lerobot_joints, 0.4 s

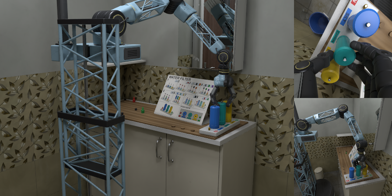R joints 6 71 -43 95 67 45 162, 607 -405 1029, -2 1 -100, -42 91 2, 49, tips 0 -34 176, 30 25 176, 0 39 179, -30 24 176. Torso joints 854. Base. Camera -1356 -1179 1493, 81 54 -20, 56 -83 0
{"j1.pos": 6.5, "j2.pos": 71.1, "j3.pos": -43.0, "j4.pos": 95.1, "j5.pos": 66.8, "j6.pos": 45.0, "j7.pos": 162.5, "grip.pos": 32, "thumb_x.pos": 0.0, "thumb_y.pos": -33.5, "thumb_z.pos": 175.7, "index_x.pos": 30.3, "index_y.pos": 24.9, "index_z.pos": 175.9, "middle_x.pos": 0.0, "middle_y.pos": 39.0, "middle_z.pos": 178.5, "ring_x.pos": -30.3, "ring_y.pos": 24.0, "ring_z.pos": 176.0, "t1.pos": 853.7, "forward.pos": 0.0, "left.pos": 0.0, "turn_left.pos": 0.0}

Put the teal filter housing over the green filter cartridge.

{"j1.pos": 6.4, "j2.pos": 71.6, "j3.pos": -43.4, "j4.pos": 94.4, "j5.pos": 66.2, "j6.pos": 46.0, "j7.pos": 164.5, "grip.pos": 23, "thumb_x.pos": 0.0, "thumb_y.pos": -22.6, "thumb_z.pos": 173.2, "index_x.pos": 30.3, "index_y.pos": 22.9, "index_z.pos": 175.4, "middle_x.pos": 0.0, "middle_y.pos": 23.5, "middle_z.pos": 175.5, "ring_x.pos": -30.3, "ring_y.pos": 22.5, "ring_z.pos": 175.7, "t1.pos": 853.7, "forward.pos": 0.0, "left.pos": 0.0, "turn_left.pos": 0.0}
